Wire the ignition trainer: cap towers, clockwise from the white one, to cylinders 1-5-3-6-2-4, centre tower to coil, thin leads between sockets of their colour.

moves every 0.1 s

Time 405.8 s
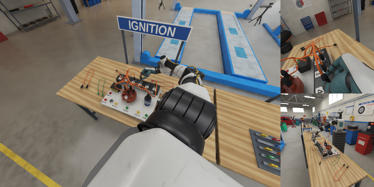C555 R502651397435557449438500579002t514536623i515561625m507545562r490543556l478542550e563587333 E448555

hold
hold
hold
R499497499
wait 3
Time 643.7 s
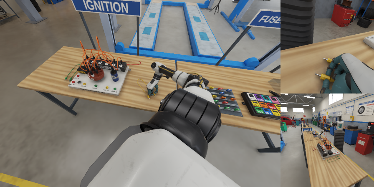C556 R530667361520592466413500450002t519533606i520556607m507544571r490540563l479540557e569592326 E450555

Ri501487493m500500497l501501498
Rm500500497r500500497l501501498
Rm500500497r500500497l500500498
hold
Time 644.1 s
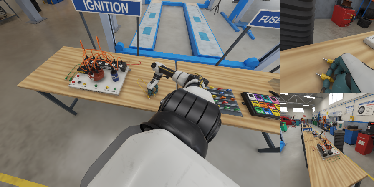C556 R530667361520592466413500450001t518534606i519556607m507544567r490540560l479540554e569592326 E450555

Rm500500497r500501497l500500498
hold
hold
Rm500501498r500501499l500501499
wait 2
R499493499t501510494r499501499l500501499
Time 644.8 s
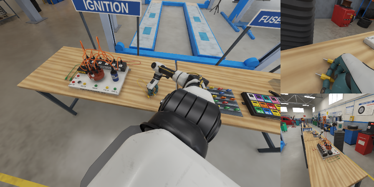C556 R530667361519592466413500450002t518534606i519556607m507545563r490541557l478541551e569592326 E450555

R499485499501500500500i503486492
R499479499502498500500t500509495i502487493r499501499
R498478499504494499500t500505497i502491495r500501499
R491478498508487499500t499503498i501492496
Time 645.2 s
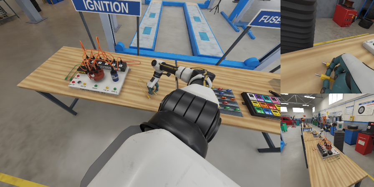C556 R529662361520593468414501448002t518534606i520556608m507545563r490542556l478542551e573583328 E450555

R482480498512481501500
R469482500517478505500
R457484502521478510500t500504497
R449485502523479514500t500505496i502490494
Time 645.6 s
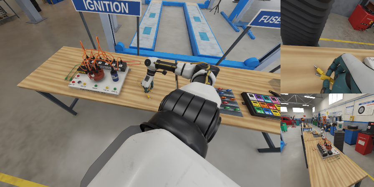C556 R517654362519598499434513426002t518534606i519556608m507545563r490543555l478542551e575578330 E450555

R446486503523481516500t500507495i502489493
R445487503522485518500t501508495i503488492
R444487504521488520500t501510494i503486491
R444488505519492522500t500511494i503485491
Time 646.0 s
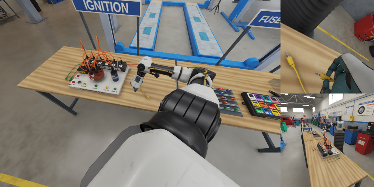C556 R496649365495595530447523418002t518534606i519556608m507545563r490543555l478542551e573585328 E450555

R445489505517495523500
R444489505516499524500
R444489506514502525500i503486491
R443489506512505525500
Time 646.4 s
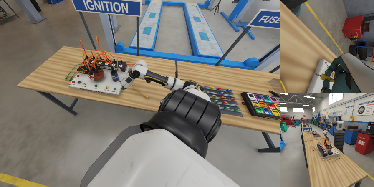C556 R468643368459575552442523422002t518534606i519555608m507545563r490543555l478542551e565602320 E450555

R444490505510507525500
R442490505509509525500
R443491506507511523500
R446493505505512520500
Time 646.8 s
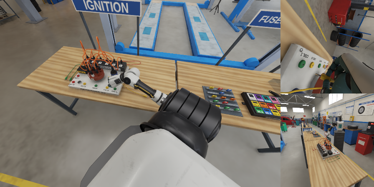C556 R443637372445550567427509433002t518534606i519555608m507545563r490543555l478542551e546622306 E450555

R452499504503511516500
R469511501502508509500
R488522499501506503500
R498524499t501509494i503487492
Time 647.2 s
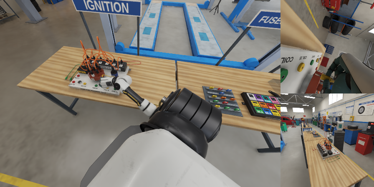C556 R430641374447539575418500443002t518534606i519555608m507545563r490543555l478542551e530629295 E450555

R500518499t500505497i502491495
R500510499t500503498i502492496
hold
hold
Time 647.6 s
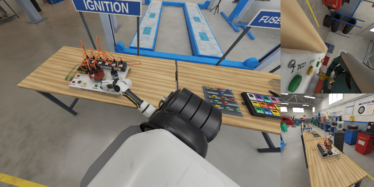C556 R430646374448539576418500443002t518533607i520556609m507545563r490543555l478542551e529629294 E450555

hold
hold
hold
hold
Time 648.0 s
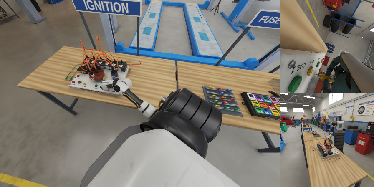C556 R430646374448539576418500443002t518533607i520556609m507545563r490543555l478542551e529629294 E450555

hold
hold
hold
R498502498
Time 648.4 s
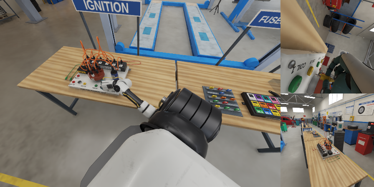C556 R430646374448539576418500443002t518533607i520556609m507545563r490543555l478542551e529629294 E450555

R497505498
R497505498
R498504499
R500503499
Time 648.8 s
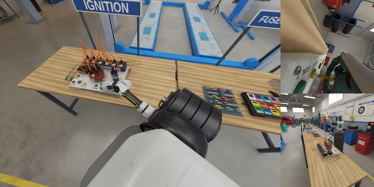C556 R429649373448539576418500443002t518533607i520556609m507545563r490543555l478542551e527629293 E450555

R500502499
R500503499
R500502499
R500501499t501504497i501491494
